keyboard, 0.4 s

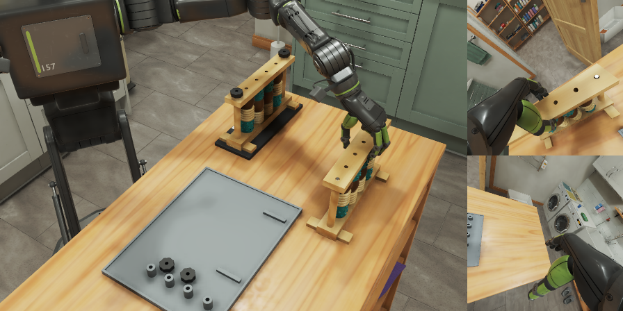R -440 597 609, 0 100 0, 34 0 -94, 96, tips 15 -12 123, 21 106 124, 4 106 125, -13 107 122, -28 104 102. L 276 766 889, -1 100 0, -84 -1 54, 44, tips 16 -15 124, 24 -75 125, 7 -75 125, -10 -42 56, -22 -41 51. Base. Camera 938, -1 66 75, 100 2 0

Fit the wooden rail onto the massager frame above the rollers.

L> f10 s1 x15
